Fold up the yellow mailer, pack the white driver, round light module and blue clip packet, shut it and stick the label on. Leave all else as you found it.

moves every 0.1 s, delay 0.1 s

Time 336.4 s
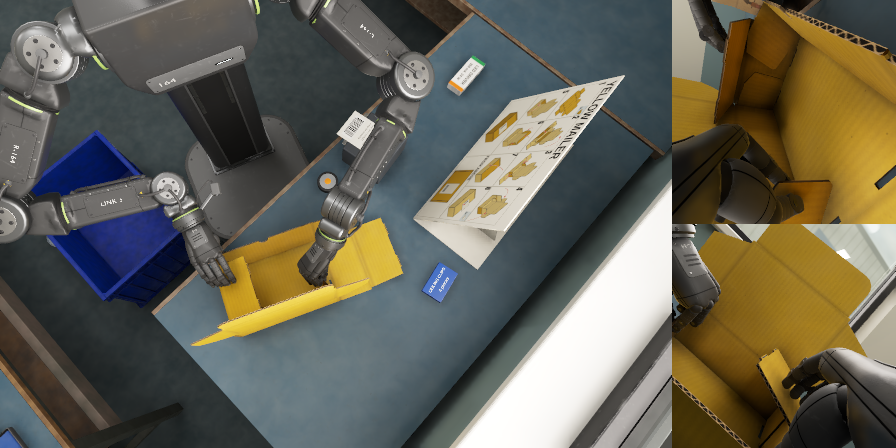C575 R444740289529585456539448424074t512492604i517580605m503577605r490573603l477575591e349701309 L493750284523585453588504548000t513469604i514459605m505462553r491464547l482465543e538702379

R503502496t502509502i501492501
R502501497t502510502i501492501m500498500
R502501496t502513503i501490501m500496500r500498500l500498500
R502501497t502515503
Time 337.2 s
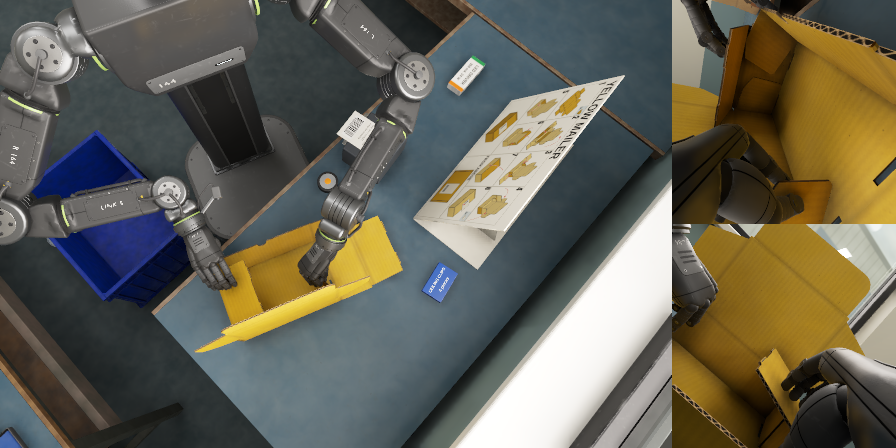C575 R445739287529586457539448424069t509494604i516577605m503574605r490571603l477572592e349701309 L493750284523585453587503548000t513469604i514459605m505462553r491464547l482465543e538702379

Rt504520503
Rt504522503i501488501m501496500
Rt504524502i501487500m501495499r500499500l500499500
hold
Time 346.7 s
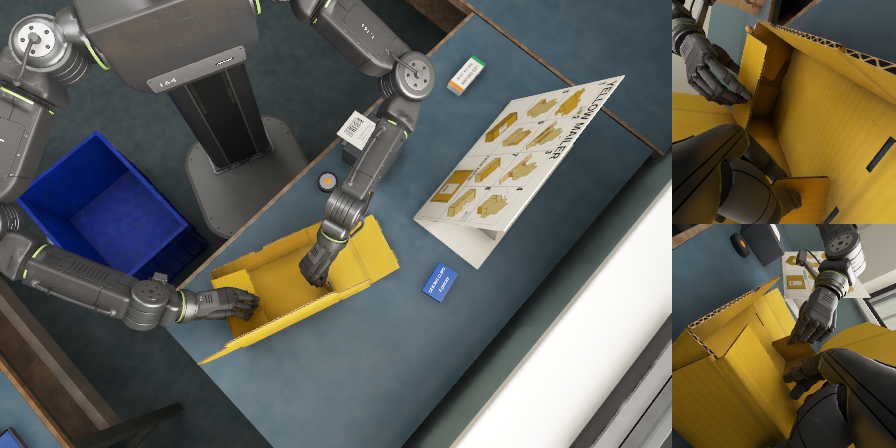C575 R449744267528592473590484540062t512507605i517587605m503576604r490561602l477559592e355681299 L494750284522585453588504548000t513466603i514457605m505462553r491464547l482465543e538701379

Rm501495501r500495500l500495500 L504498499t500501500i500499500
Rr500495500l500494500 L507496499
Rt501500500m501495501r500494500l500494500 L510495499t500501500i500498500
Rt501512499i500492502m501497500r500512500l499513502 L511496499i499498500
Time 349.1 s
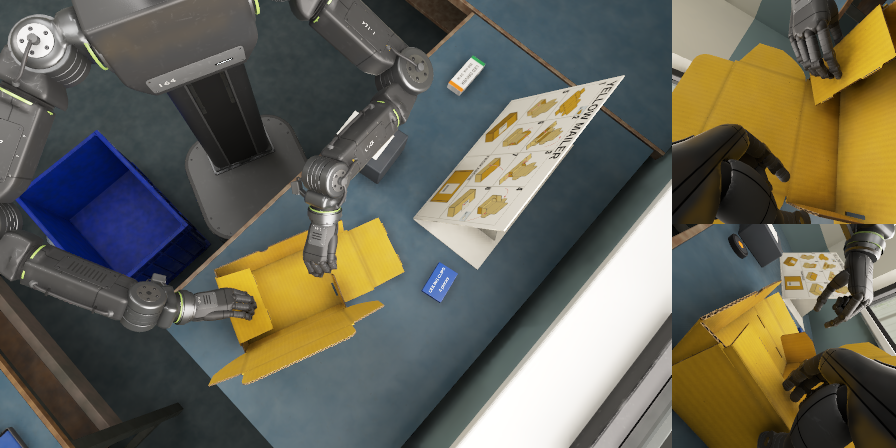C575 R449743267529592474590483540044t514520604i515578605m502574605r489568602l477569592e354681299 L496730290525592470537520591018t512482605i512439605m505464562r492467556l482467549e538706384

L495501509501479508500
L496502509500478508500
L496504508500478509500
L495505507500479509500e495501492
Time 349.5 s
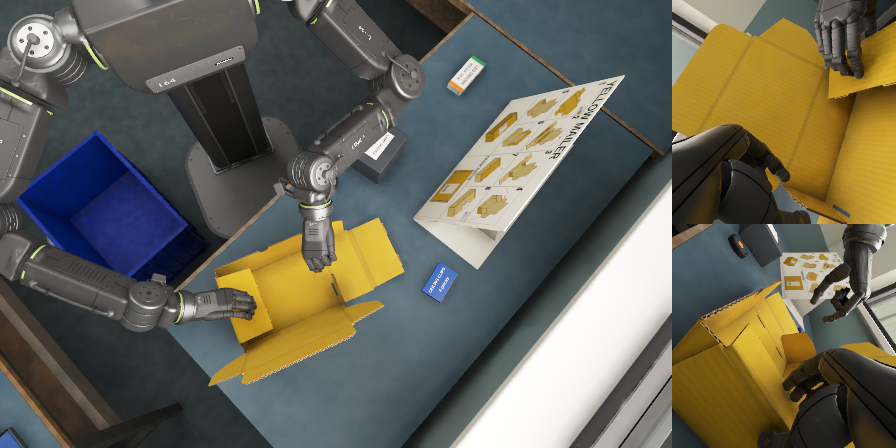C575 R449743267529592474590483540044t514520604i515578605m502574605r489568602l477569592e354681299 L494730293522595477511521597018t512482605i512439605m505464562r492467556l482467549e534710383

L492504507500480509500e513467480
L493504507500480508500e527430468
L496505508501479508500e526408460
L500506509502477509500e514405459
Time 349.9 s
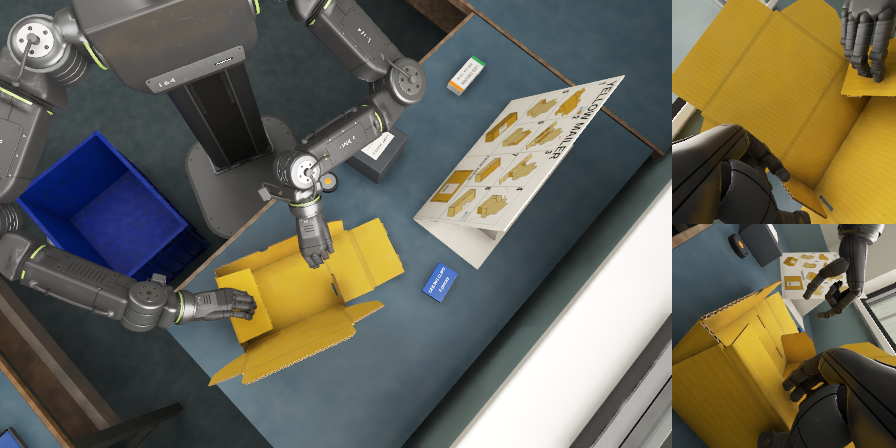C575 R449743267529592473590483540043t514520604i515578605m502574605r489568602l477569592e354681299 L491731295517597481486521597018t512482605i512439605m505464562r492467556l482467549e536703377

L502505509502477509500e500415462
L501504509502477509500e489430466
L500504508502478508500e484442470
L500503506501483506500e484460478
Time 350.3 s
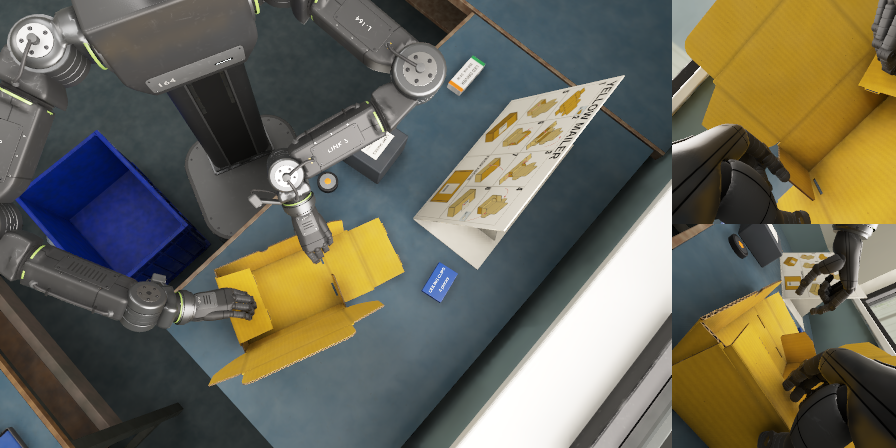C575 R449743267529592474590483540043t514520604i515578605m502574605r489568602l477569592e354681299 L490734298511598485459518590018t512482605i512439605m505464562r492467556l482467549e538674365

hold
L501500502501496502500
hold
hold
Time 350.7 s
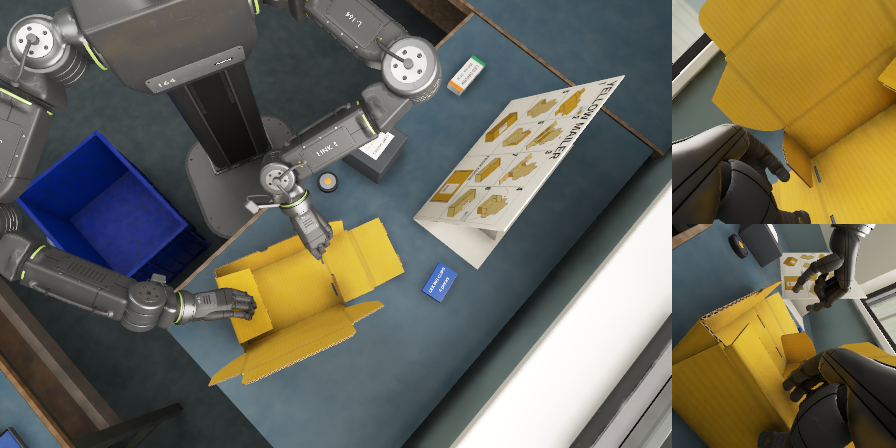C575 R449743267529592474590483540043t514520604i515578605m502574605r489568602l477569592e354681299 L490734299508599487446515583018t512482605i512439605m505464562r492467556l482467549e534665359

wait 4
L501501500
hold
hold
hold
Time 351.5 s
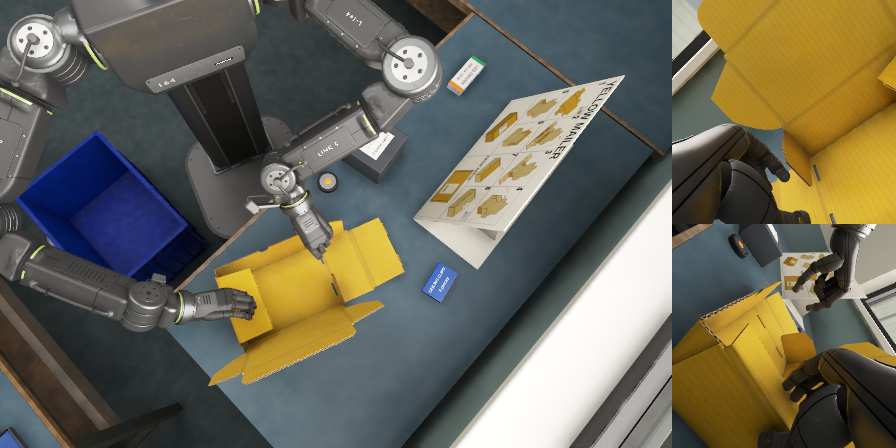C575 R449743267529592474590483540043t514520604i515578605m502574605r489568602l477569592e354681299 L490735299508599488445514583018t512482605i512439605m505464562r492467556l482467549e535665359

hold
Lt500503500i500496500m500499502
Lt500516501i500481499m499494515r500500503l500500502
Lt499533497i502465493m498471533r498488530l501500517
Lt498541488i502462488m497445531r497454541l497478537
Lt499534484i504470486m498434514r496426527l491444530
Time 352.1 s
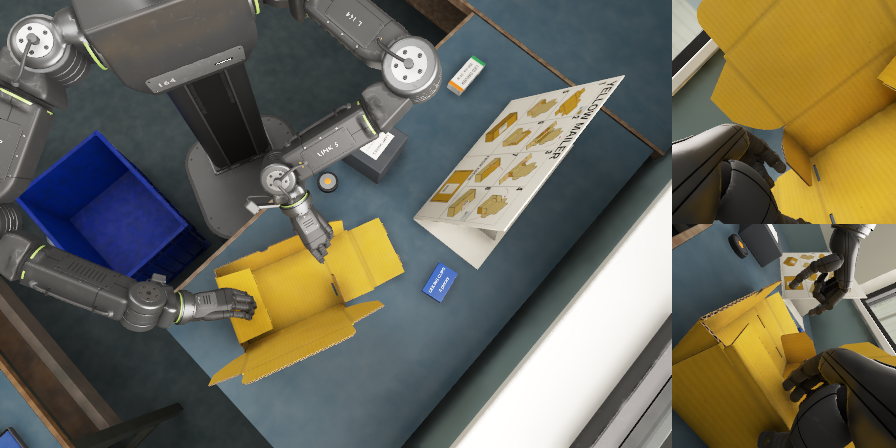C575 R449743267529592474590483540043t514520604i515578605m502574605r489568602l477569592e354681299 L490735299508599488445514583044t512496606i513421605m504458578r492467563l482468553e535665359

Li504482489m500454499r498438507l492432507
Lt500508492m501477494r502467493l494451488
Lt502503497m501491496r502486493l499477484
Ll500491491
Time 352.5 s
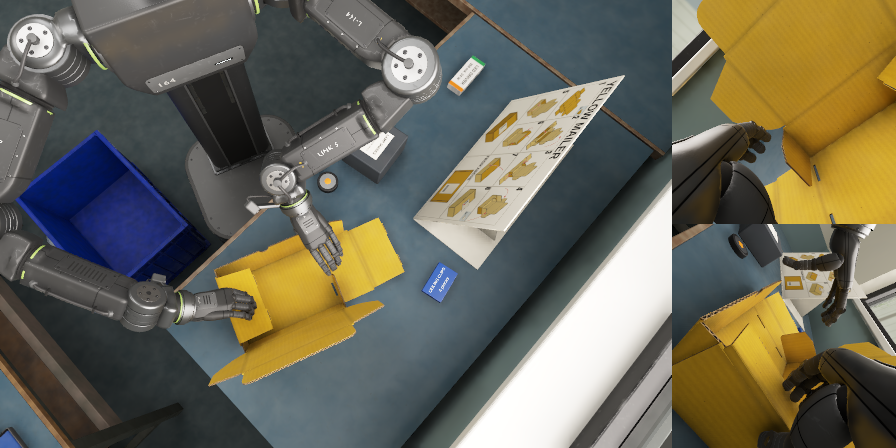C575 R449743267529592474590483540043t514520604i515578605m502574605r489568602l477569592e354681299 L490735299508599488445514583081t511530590i517391590m503394593r488397592l474403579e535665359

L502502500498502504500r500495497e503497504
L505505500495505509500
L508508501493507514500
L510510501492508516500
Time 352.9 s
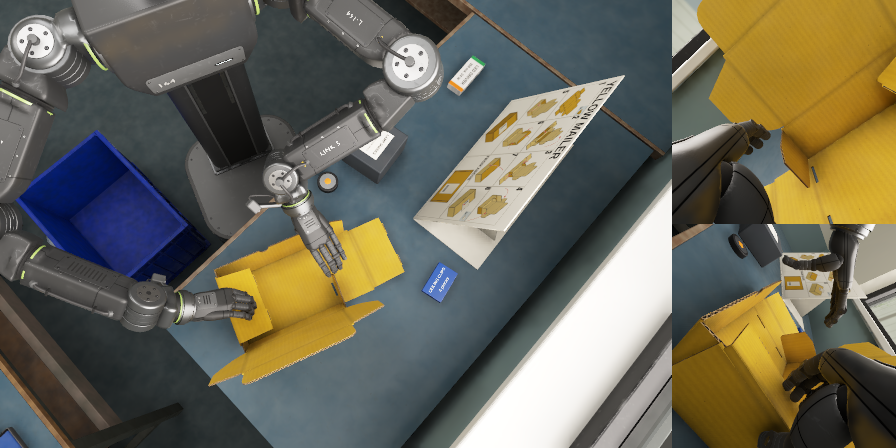C575 R449743267529592474590482540043t514520604i515578605m502574605r489568602l477569592e354682299 L490735299504599486447514583081t513531589i518390589m503390591r490389588l474395570e536664361

L510511501492508517500l500499499e523513533
L510511501491509517500e520512532
L507512501493507514500e514511524
L505515501e507514514
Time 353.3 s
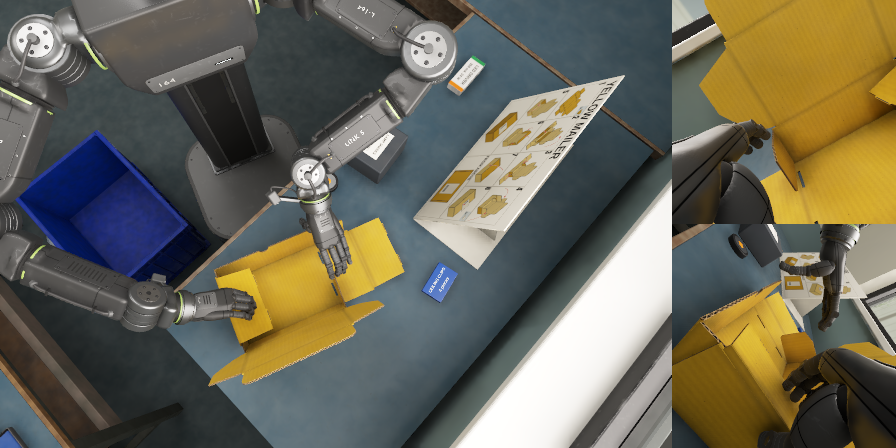C575 R449743267529592474590483540043t514520604i515578605m502573605r489568602l477569592e355681299 L492738299484596478452512587081t513531589i518390589m503390591r490389588l474395570e543668371

L503515499e502513505
L502514498e499511500
L501512499e498508498
L501509499
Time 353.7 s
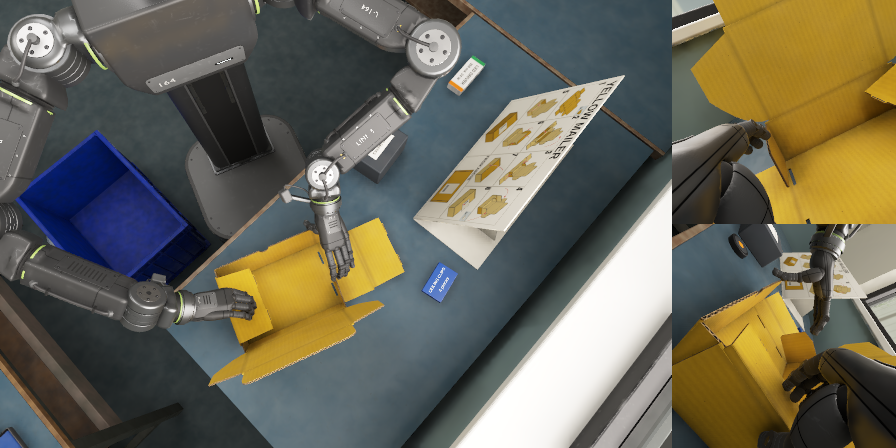C575 R449743267529592473590483540043t514520604i515578605m502573605r489568602l477569592e354681299 L493743298476594475455512588081t513531589i518390589m503390591r490389588l474394569e545672374

L501506500
Lt499500500
Lt498500500
Lt497500500
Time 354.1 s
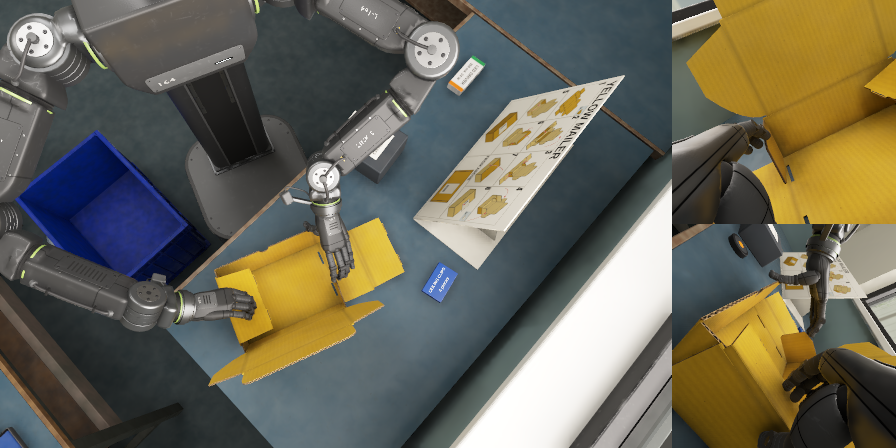C575 R449743267529592473590483539043t514520604i515578605m502573605r489568602l477569592e355681299 L494745298475594476455511588081t515531589i518390589m503390591r490389588l474394569e545673374

hold
Lt497499500
R501500500500500500500 Lt497499500
Lt496499500
Rt505542477i502471496m502478496r500499500 Lt496499501
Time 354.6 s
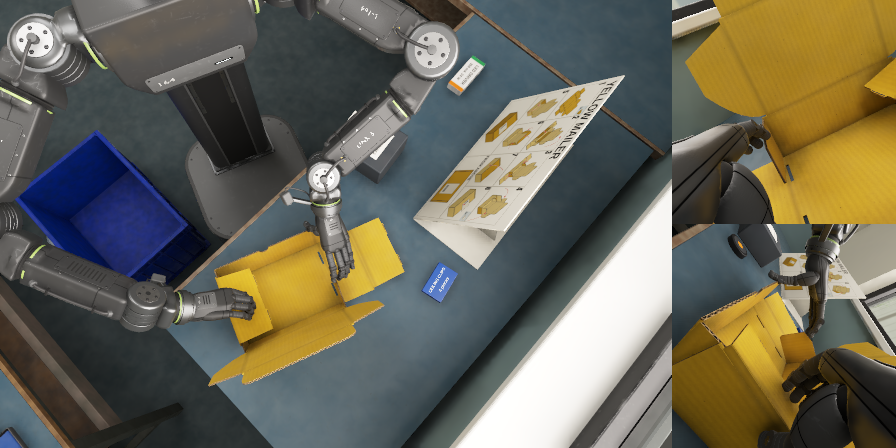C575 R449743267531591474590481540040t514521604i515576605m502571605r489568602l477569592e354681299 L493745298475594476455510589081t514532588i518390589m503390591r490389588l474394569e545673374

Rt505542476i502472495m502480496r500495500l500496500
hold
hold
Lt496499501
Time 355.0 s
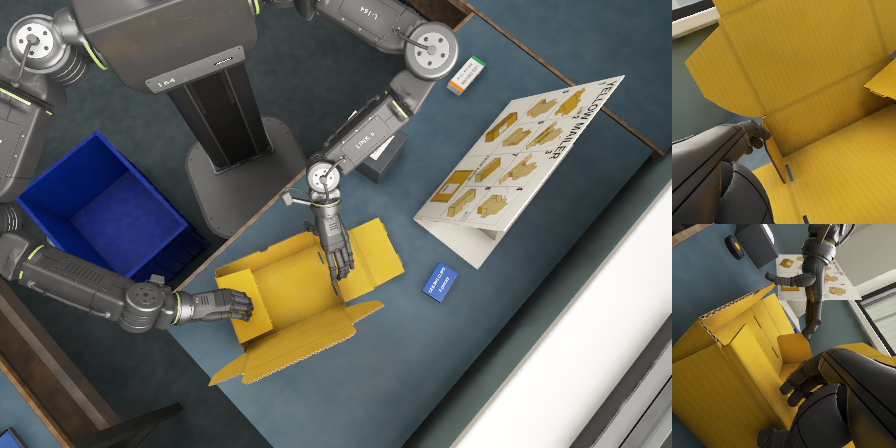C575 R449742266532591474590480539036t515521604i516572605m503567605r489564602l477565592e354682300 L493745298475594476455510589081t513531589i518390589m503390591r490389588l474394569e545673374

R501500501500500500500
hold
Rt504541476i501474495m501482496r500497500l500497500
Rt503535480i501478496r500495500l500495500
Rt502528486i501483497m501488498r500496500l500496500 Lt500500501
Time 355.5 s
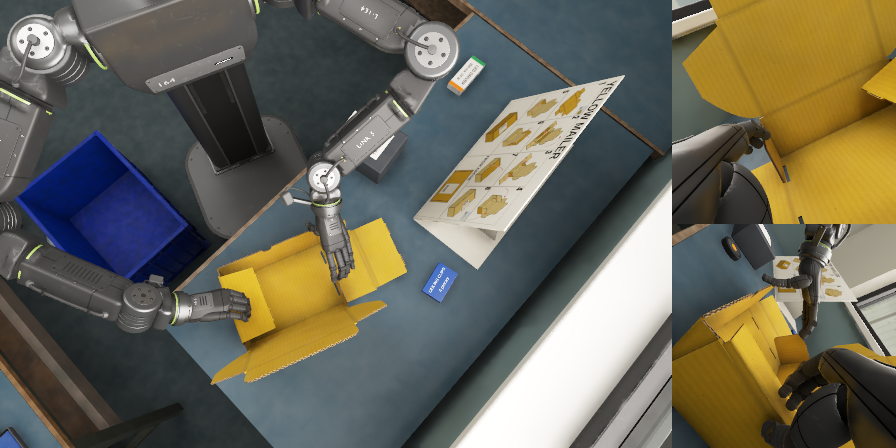C575 R449741266534590474589478539024t515528603i516568605m503562604r489563602l477565592e353683300 L494745298475594476455510589081t510531589i518390589m503390591r490389588l474394569e545673374

Rt501513495i501494499m500495499r500501500l500501500 L500503500498500503500t501500500
Rt500500499i500501500m500501500r500504500l500504500 L501503501497500508500
Rt500500499i500503500m500502499r500505500l500505500 L501503501497500509500
Rt500499499i500503500m500503500r500504500l500504500 Lt501500499
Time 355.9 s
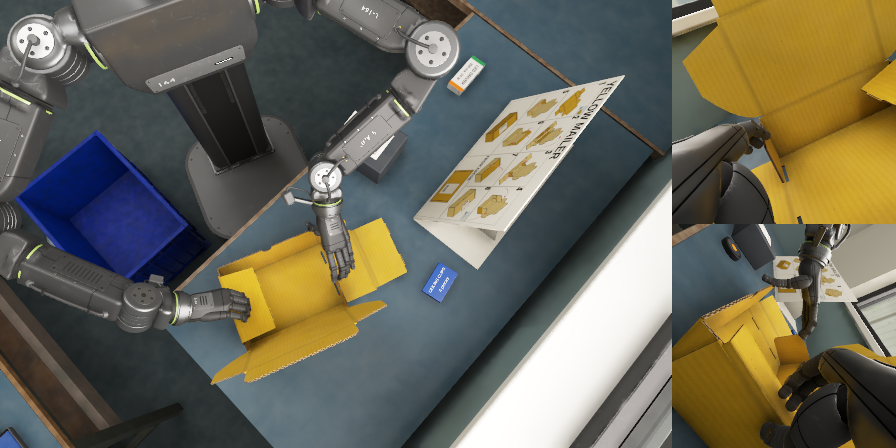C575 R449741266533591474589479539026t515526603i515567605m503561604r489561602l477563592e353682300 L494745298472593476455509589081t511531589i518390589m503390591r490389588l474394569e546673375

Ri500504500m500504500r500504500l500504500 Lt501500500
Rt500496500i500505500m500506501r500505500l500505500
Rt499483501i502511500m501513501r500510500l500509500
Rt498479501i502511500m501514502r500507500l500506500
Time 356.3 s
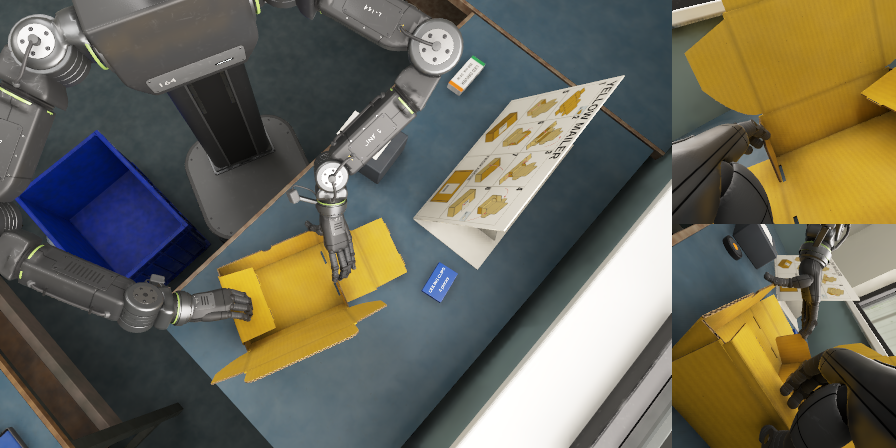C575 R449742266532591474590479539032t515524603i515572605m503565603r489567602l477568592e353682300 L494745298467591475454508589081t513531589i518390589m503390591r490389588l474394569e546674377

Rt498486501i503510500m501513501r500503500l500502500
Rt499495500i503505500m501505501
Rt499501500m500497500
Rm500493500
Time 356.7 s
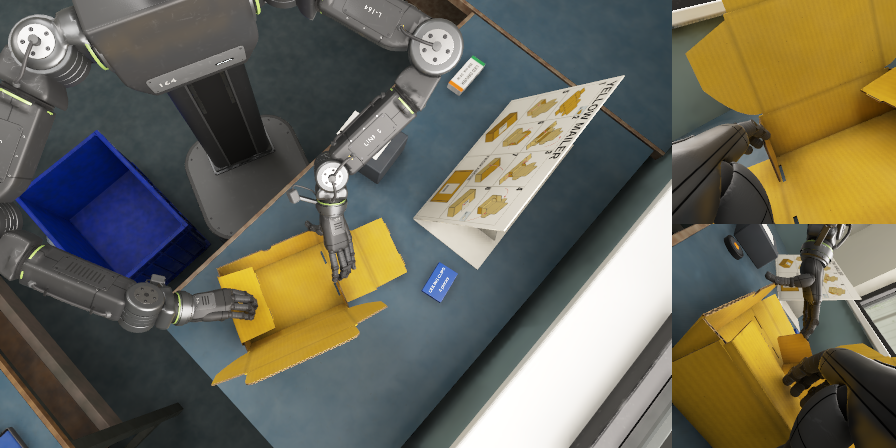C575 R449742267532591474590480539064t513506604i518584605m504580605r489573602l477574592e353682300 L494745298467591475454508589081t513531589i518390589m503390591r490389588l474394569e547674377

Ri501498501m500493500
Ri500497501m500493500
Ri500497501m500493500
Ri500496501
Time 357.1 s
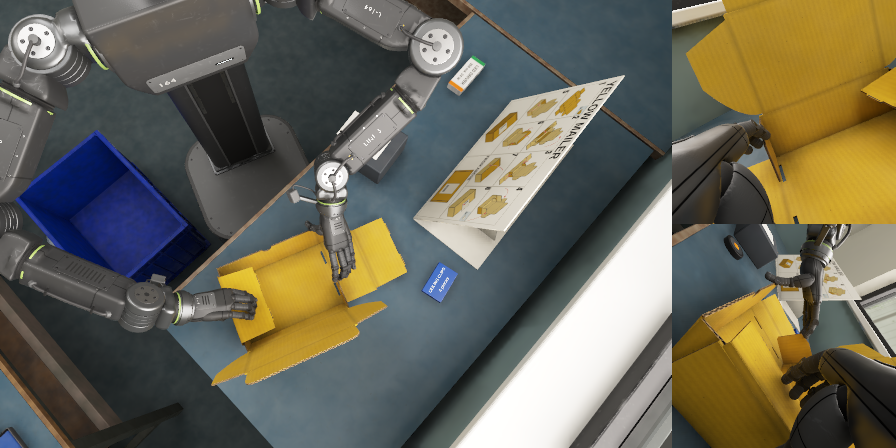C575 R449742267532591474590480539060t513507604i519584605m503575605r489572602l477574592e353682300 L494745298467591475454508589081t513531589i518390589m503390591r490389588l474394569e547674377

Rm500494499 Lt500500499
Ri499497500m500494500
Ri499497500 Lt498500499
R502503501502500501500 L500502500501500500500t499500500
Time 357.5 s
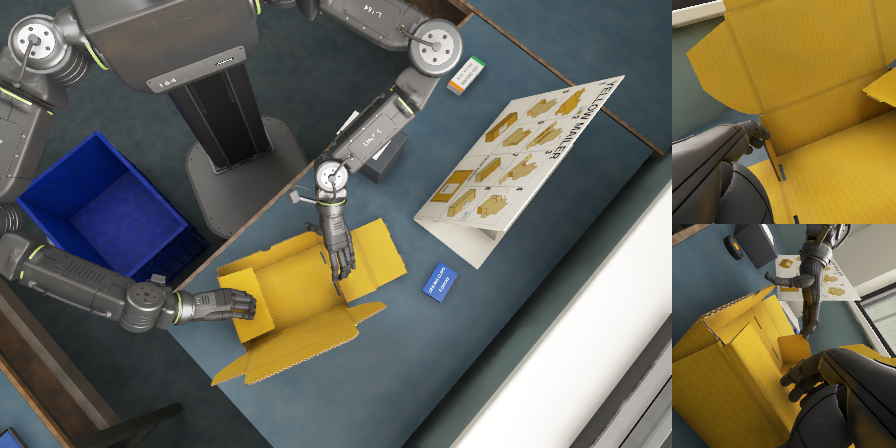C575 R449742267532591474590480539057t512507604i519581606m503572605r489572602l477574592e353682300 L494745298467591474454508589081t514531588i518390589m503390591r490389588l474394569e546674377

R507506502504500502500i500498500 L500503500502500501500
R508505502507500503500 L500503500503500501500
R506501501509500504500 L500503500t499500501
R502497499508500504500 Lt498500501
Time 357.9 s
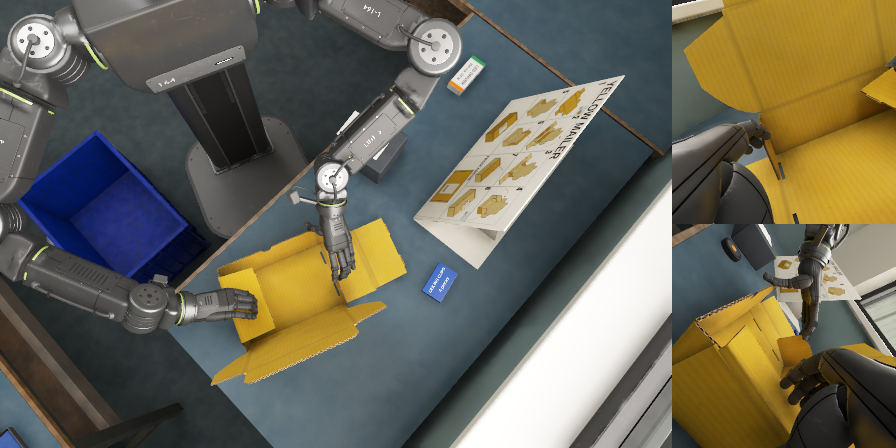C575 R451743267531592477590479539054t512507604i518578606m503568604r489572602l477574592e356683299 L494745298466591476454506589081t514532588i518390589m503390591r490389588l474394569e546674377

R497493498506500504500m501501501 L500502500t497500501
R494490497504500503500i500498500m501502501
R491489497i500497500 Lt496499500
R491490497i500496499m501501500 Lt495499500i499501501
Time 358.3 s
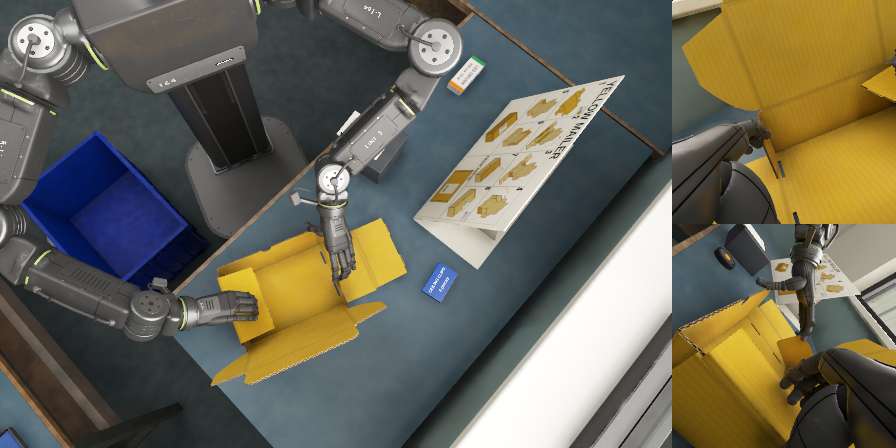C575 R450741267528595485591480537054t512507604i518578606m503569605r489572602l477574592e357682298 L494746298466591478454504589081t514532589i518390589m503390591r490389588l474394569e546673377

R491492497i500496500m501501500 Lt495499500
R494494498i500496500m500502500
R496497499i500496500 Lm501500500
Rm499501500
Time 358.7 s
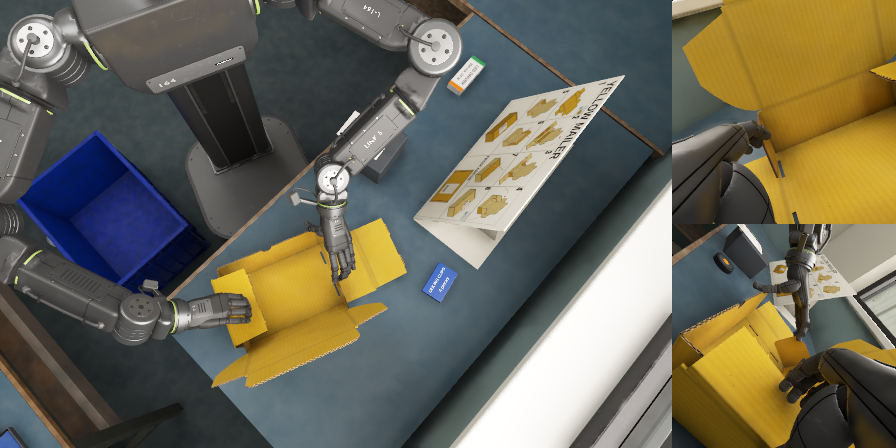C575 R447738266527595486591480537053t512507604i518574605m504571605r489572602l477574592e355680299 L494746298466591478454504589081t513531589i518390590m503389591r490389588l474394569e546673377

Ri500497500
hold
Li499500500
L500501500498500500500
L500499500493500500500
L499497499489500502500
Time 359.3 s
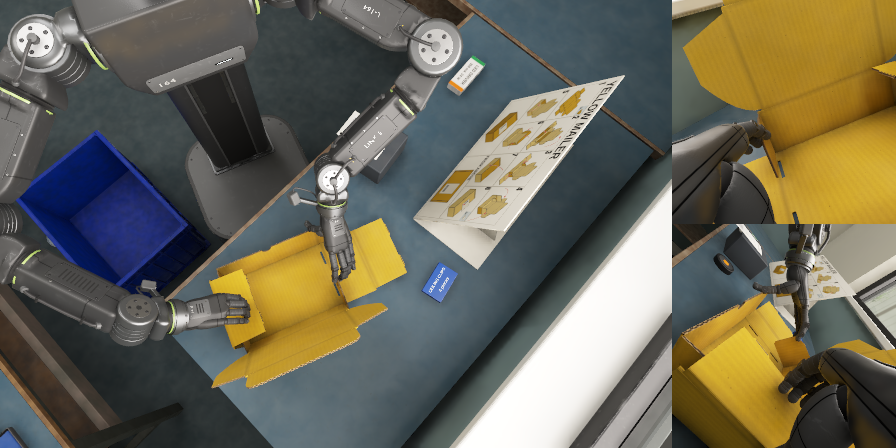C575 R447738265527595486591480537052t512507604i518572605m503572605r489572602l477574592e355680299 L494746298466591478454504589081t513531589i518390590m503389591r490389588l474394569e546673377

L500497498485499507500i499500500
L501498497485498512500
L502501498486497517500i501500500e504526523
L502503499489497518500m499500500
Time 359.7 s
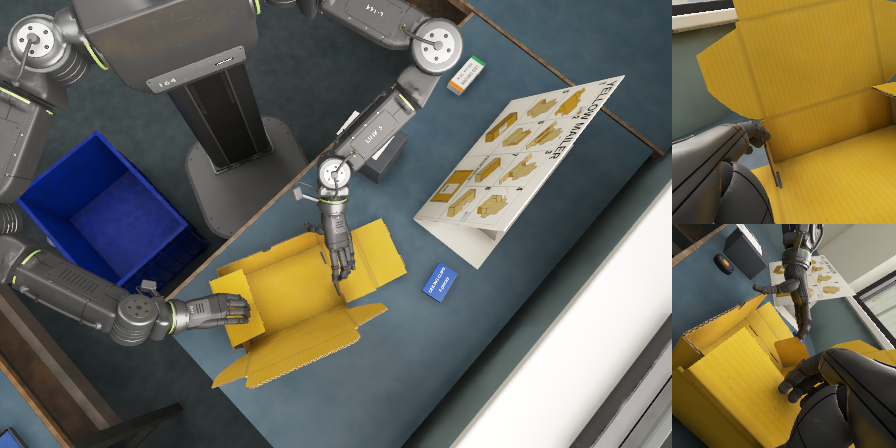C575 R447738266527595486591480537052t512507604i518572605m503572605r489572602l477574592e355680299 L493744297460585466453513587081t512531589i517390590m504389591r490389588l474394569e548679382

R500500500 L502505499494498514500t498499501
L500506499499499508500
L500506499502499504500
L499505499503499502500t496499500
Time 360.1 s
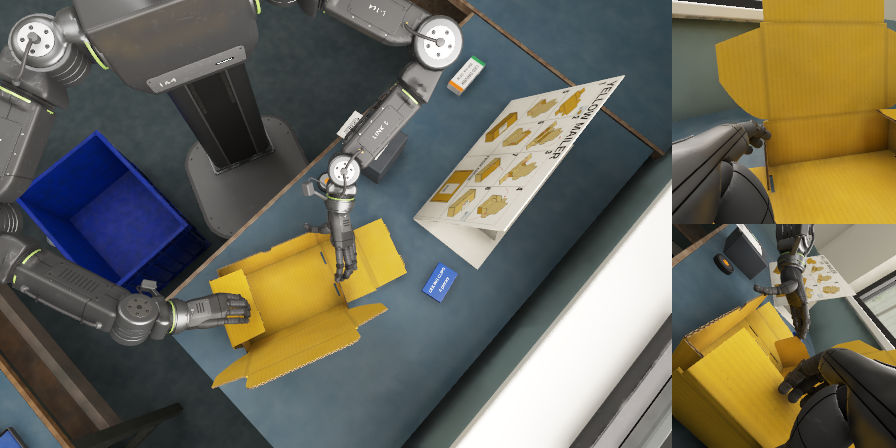C575 R447738266527595486591480537052t512507604i517571605m503572605r489572602l477574592e355680299 L494744297447574459449510585081t514531589i518390590m503389591r490389588l474394569e549684387

Ri500500501 L499504499
hold
Lt495499500i499500500
hold
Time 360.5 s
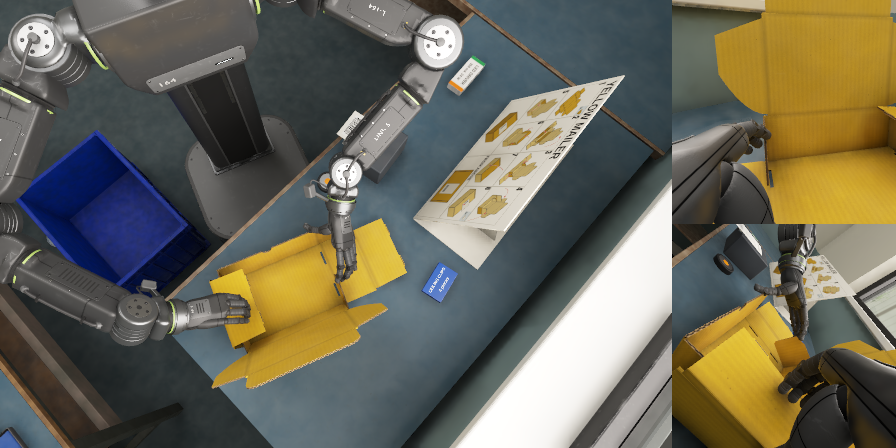C575 R447738266527595486591480537052t512507604i518572606m503572605r489572602l477574592e355680299 L494745297445575462448506585081t514531589i519390590m503389591r490389588l474394569e549683386

hold
Ri500500499 L500504500500499500500t497496504i499504503m500504503r500503503l501503504
L500505500501499500500t499495505i499506504m500505504r500505504l502504505
L501505500502498500500m500505504r500505504l502504505
L501505500i498506504m500505504r500506504l502504505
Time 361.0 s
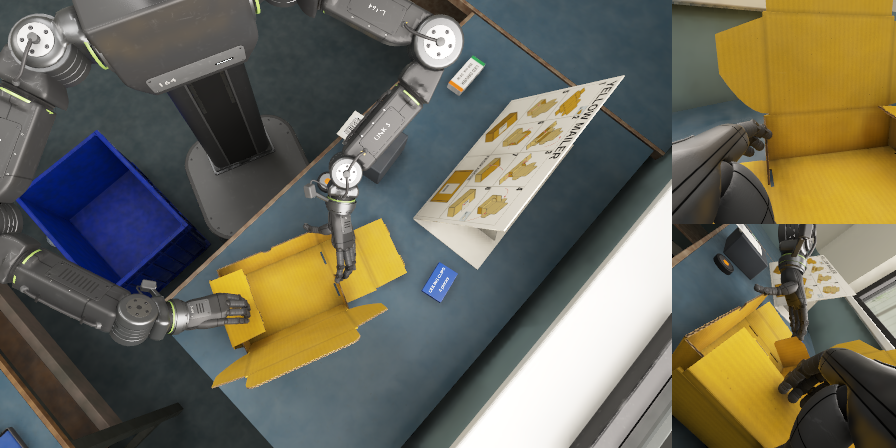C575 R447738266527595486591480537052t512507604i518572605m503572605r489572602l477574592e355680299 L494745297445575462448505585081t514531590i520391590m503393594r490393591l475397573e549682386

L501504501501498500500t498495504i497505504m500505504r500505504l501504504
L501504501500498501500
L501504501500498501500i496506504
Lt497500499i496507505
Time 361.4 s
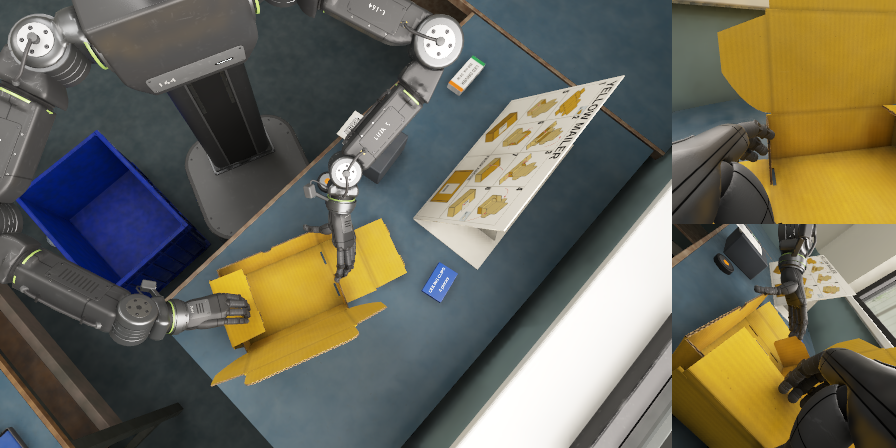C575 R447738265527595486591480537052t512507604i518572605m503572605r489572602l477574592e355680299 L494745298446575462447505584081t515529592i522392592m503398598r490398595l476402578e549682386

Lt497499500i496503501r500502501l500501501
Lt497494503i496504502m500502500r500503502l500503502
Li496504502m500502501r500503502
hold
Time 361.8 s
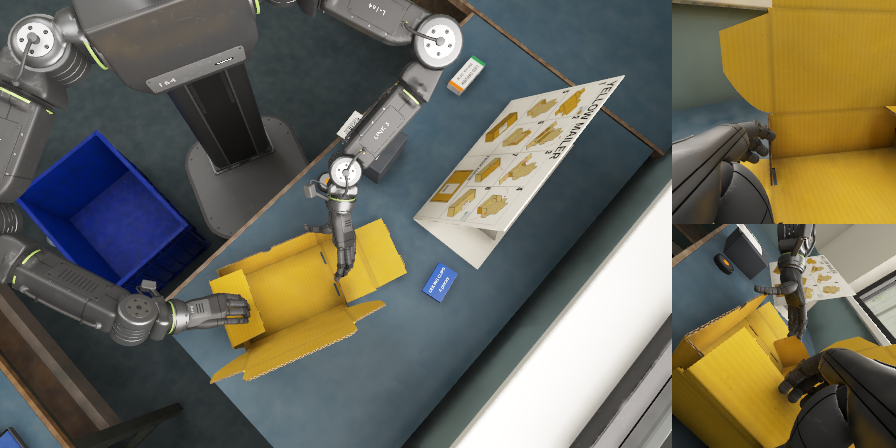C575 R447738265527595486591480537052t512507604i518572605m503572605r489572602l477574592e355680299 L494745298446575461446505584081t515529592i522393593m503399598r490400597l476404579e549683387

hold
L500504499
hold
L500504499501499500500
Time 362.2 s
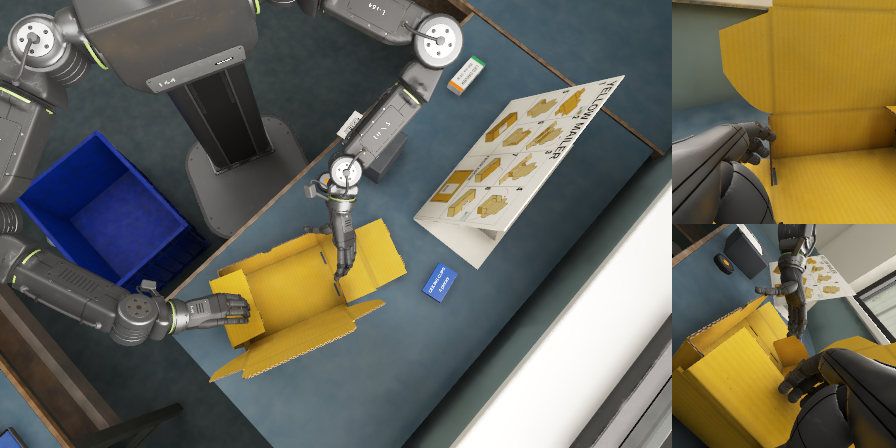C575 R447738266527595486591480537052t512507604i518572605m503572605r489572602l477574592e355680299 L494745298446575461446504584081t516527593i522394594m503400599r490402597l476405580e549682387

L501505500503499501500
L501506500505498502500
L502506500506498503500
Ri501501501 L502506500506498503500
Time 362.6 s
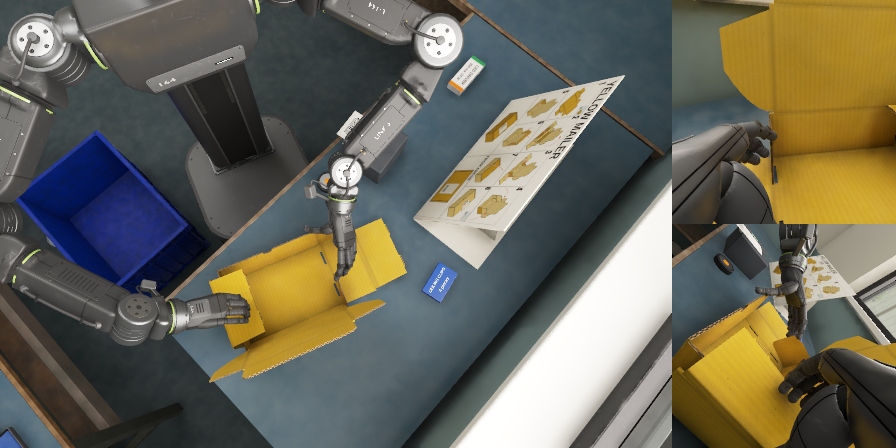C575 R447738266527595486591480537052t512507604i517572605m503572605r489572602l477574592e355680299 L494745298446575462445502583081t515525594i524394593m503400599r490402597l476405580e549682386

L503506499506498503500
hold
L501503501504499502500
Ri500499500 Lt499497502i495503502m501501500
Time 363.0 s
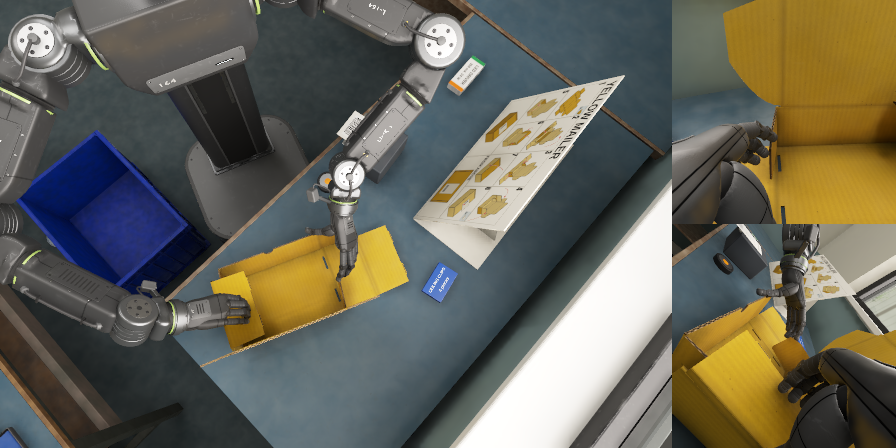C575 R447738265527595486591480537053t512507604i518573606m503572605r489572602l477574592e355680299 L495745298445575465443497582081t514524595i523396594m503400599r490402597l476405580e549680385

L500503501502499501500
Ri500499499 Lt499495503i495504503m501502501r500501501l500501501
Lt500493503i495507503m500505502r500503502l500503503
Lt500492504i497508504m500505503r500504502
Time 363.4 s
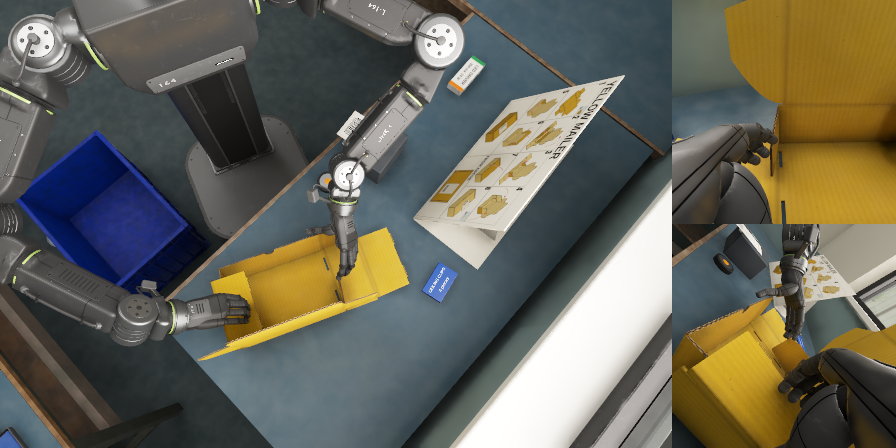C575 R447738265527595486591480537052t512507604i518573605m503572605r489572602l477574592e355680299 L495746298444576465443496582081t513519598i520398596m504402600r490402598l476405580e549680385

Lt500491504i498508504m500505503r500504502l500503503
Ri500499500 Lt500492503i498506503m500504502
Lt500492503i498506503m500504502r500503502l500503502
L500499501500500500500t500491502i498507503m500505501r500503502l500503502
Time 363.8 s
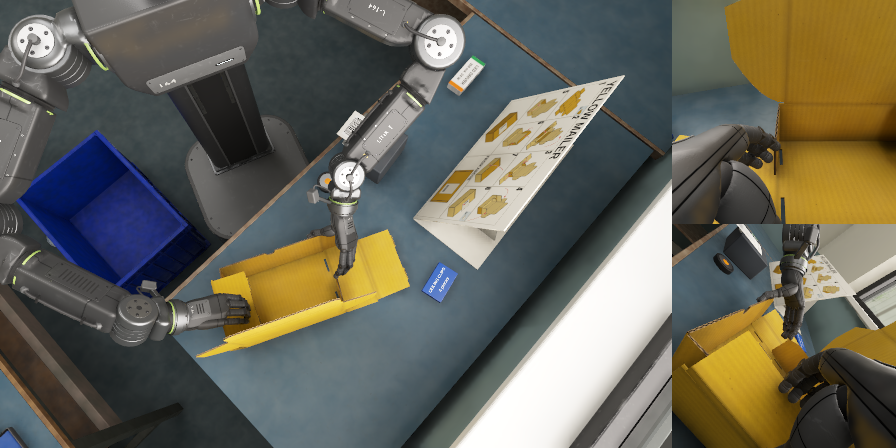C575 R447738265527595486591480537052t512507604i518573605m503572605r489572602l477574592e355680299 L495746298444576466443495582081t513509602i519405600m503408603r490406600l476408583e549680385

Lt500490502i499507503m500505502r500504502l500503502
Lt500489502i500507503m500506502r500504501l500503502
Lt501488501i500509503m500507502r500506500l500504503
Lt501511499i500498501m500497501r500499500l501500500
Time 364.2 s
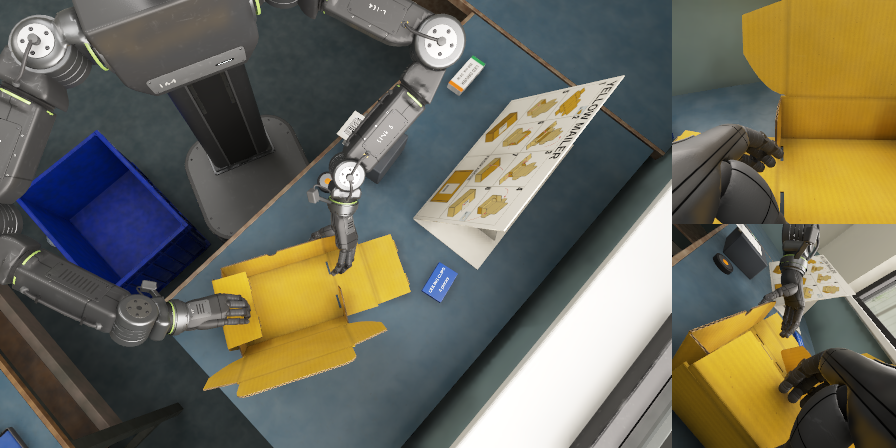C575 R447738265527595486591480537052t512507604i517573605m503572605r489572602l477574592e355680299 L495746298444576466443495582073t512499604i517414604m503414605r490411602l476412586e549680385

Ri500498501 L500499501501501500500t501516498i500495500m500495500l500499499
R499500502 Lt500517497m500494499
Lt500506498
L500499502501500501500t500501500
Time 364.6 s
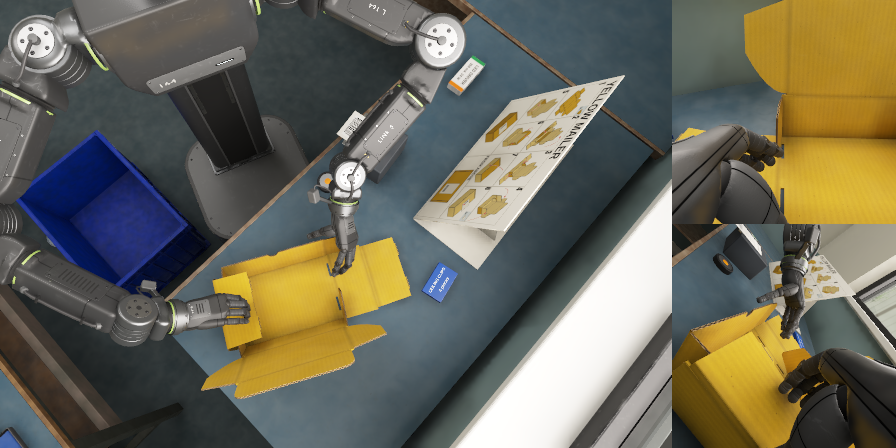C575 R447738265527595486591480537052t512507604i517572606m503572605r489572602l477574592e355680299 L496746298444576467443494582081t513512603i518410604m503410605r490409602l477414587e549680385

Lt500498501
hold
Ri501498500
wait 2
Ri502499500
hold
L499499501
Ri501499499
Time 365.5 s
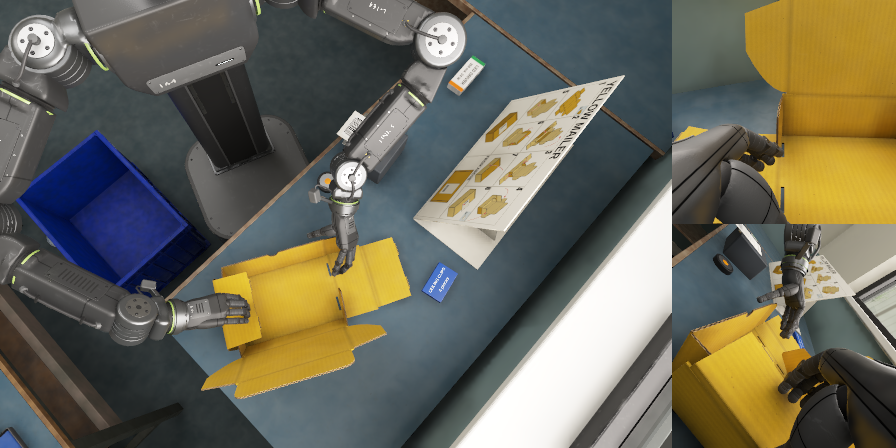C575 R447737266527595486591480537052t512507604i518572606m503572605r489572602l477574592e354680299 L496746298443576467443493582081t513511603i518410604m503410605r490409602l477414587e549679385

hold
L499499500
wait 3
R497501501503506498500t500506501i500493501m500495500r500495500l500495500 L499484502501502495500t500496501i500505501m500505500r500506500l500505503
R494502501507512496500i499493501 L500470504503504491500t500490501i500511501m500510500r500511500
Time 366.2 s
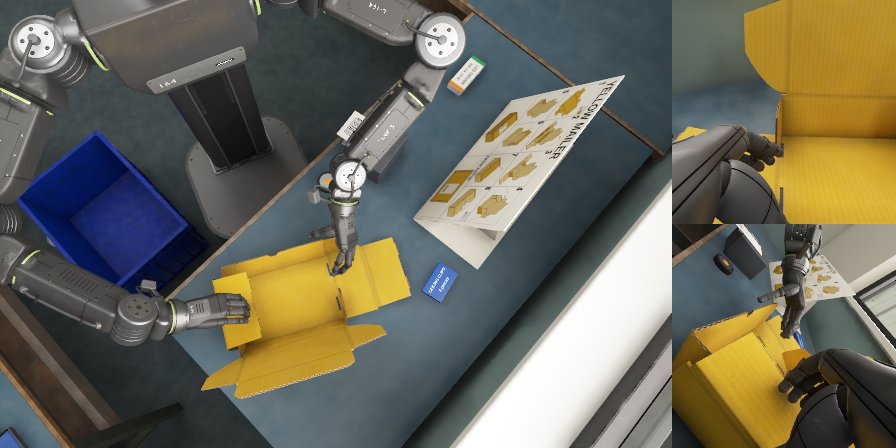C575 R447738266527595486591480537052t512507604i518572605m503572605r489572602l477574592e354680299 L495746298443576467443493582081t513511603i518410604m503410605r490409602l477414587e549679385

R492503500511511493500t500505500m500495500r500495500 L503465513504507486500t500489501i500510501m500512500r500512500l500505502
R491504499513506492500t500499500m500495500r500495500l500496500 L507473524506509484500t500493500m500507500r500510500l500504502e505461506
R492504498513501490500i500495500m500496500r500495500l500496500 L511486533507510483500t500495500i500505500m500506500r500505500
R494505498513499490500 L514495538507510482500t500494500i500503500m500502500r500503500
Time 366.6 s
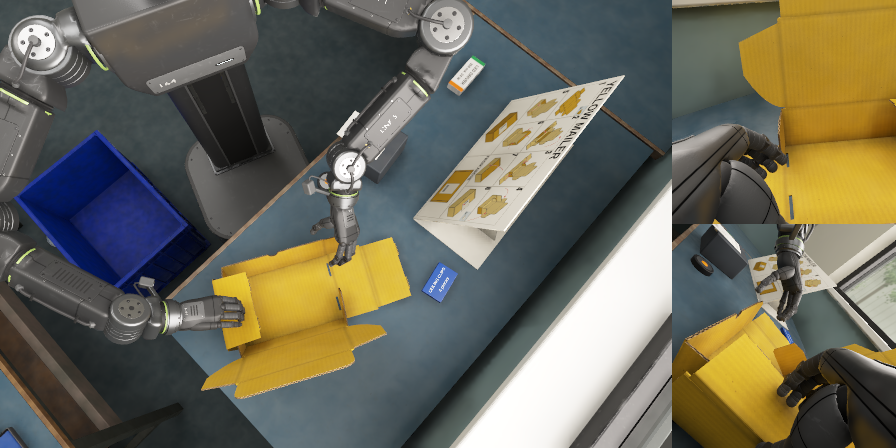C575 R445738266532594493592471525043t512512605i517568606m503566605r489567602l477568592e351683301 L496736302452584473448497585067t513500604i517421605m503421605r490422602l477422591e551669386

R496505499511499491500i500495500 L514501541507510482500t501478499i500511500m500506500e507489524
R498505500509499494500t502518497i500492499m500495499 L514504541507510482500t500496500i500502500m500501500e507496526
R499505501t503536489i500483496m500489497 L513510539507510482500t499503500m500501500e506507525
R499506501t506546479i500475492m501485495e504505500 L512518534506509483500t499510500i500496500e504511519
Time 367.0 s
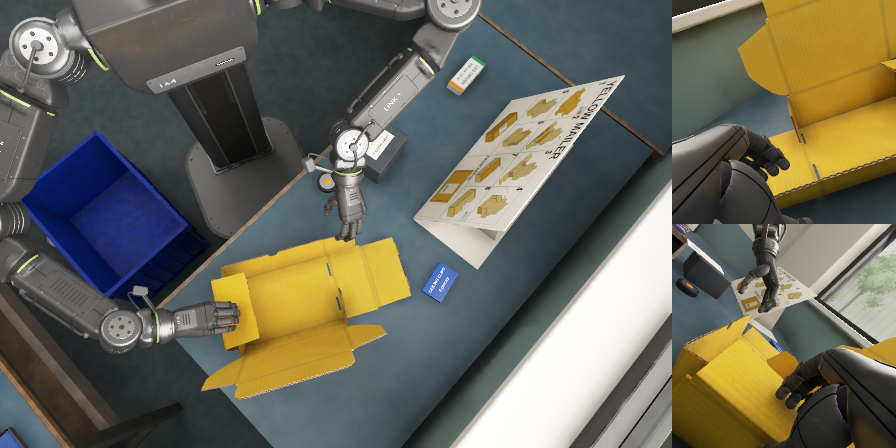C575 R444739265542591506588458521039t512513605i517564606m503564605r489563602l477565592e352688302 L502736315468593484458501591046t513486604i517429605m504426605r490425602l477423591e553664393

R500506501501500500500t504531486i500482494m500488496r500494500l500494500e504507501 L508530524
Rt502512496i499486497m500491499r500490500l500490500e503507502 L505538512502503494500
Rt497472511i500509503m500508504r500498500l500498500 L504533499
Rt497470510i500514503m500514504r500505500l500505500 L504522490
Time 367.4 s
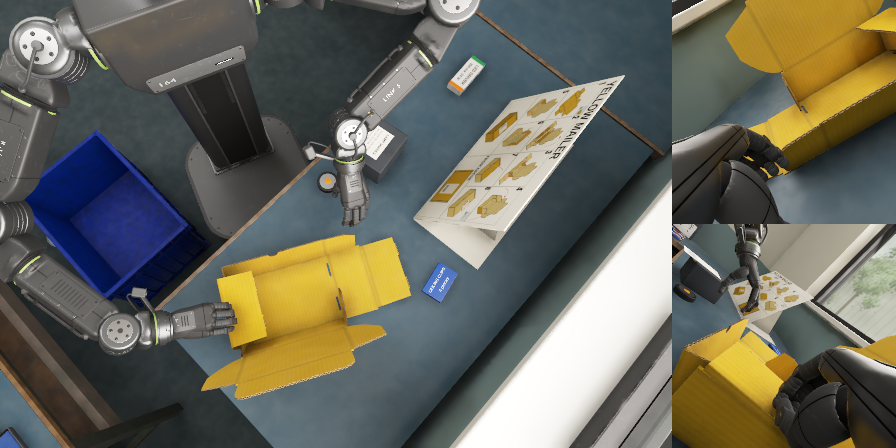C575 R443739265543590508587456520000t515547594i518552602m503550601r489558602l476560592e353690302 L506744324481598491465502594058t512496604i517426605m504425605r490425602l477423591e554668398

Ri500516503m500517504 L504509487
Rt497470507i500508501m500513502 L502503491
R500508501t497467508i500499500
Rt497463507m500501500
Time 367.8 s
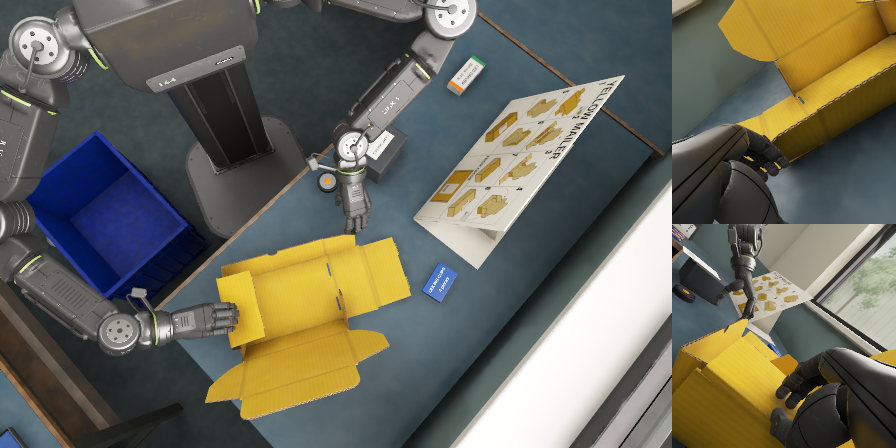C575 R443739265543590508588456520016t515538597i518566606m503566606r489563602l476564592e353690302 L507750321482598491465502594058t512496604i517425605m504425605r490425602l477423591e553671394

R500500500500500500500t497459506m500496499 L500500500
Rt497458505m500495499
Rt497460503
Rt496469500m500498500
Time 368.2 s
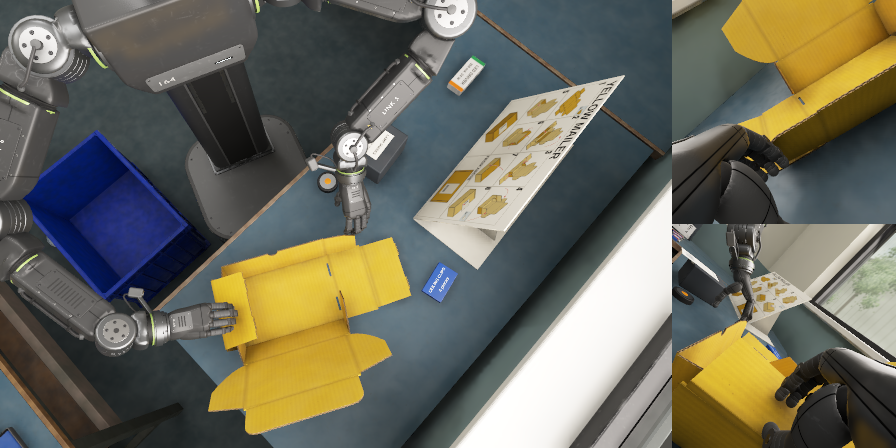C575 R443737265543590508588456520031t515521603i518563605m503565605r489563602l476565592e352689302 L507750321482598491465502594058t512496604i517425605m503425605r490425602l477423591e553671394

Rt498498500 Lm500500501
Rt500517501i500495500m500498500
Rt501522501
Rt501516500i500494499m500497500
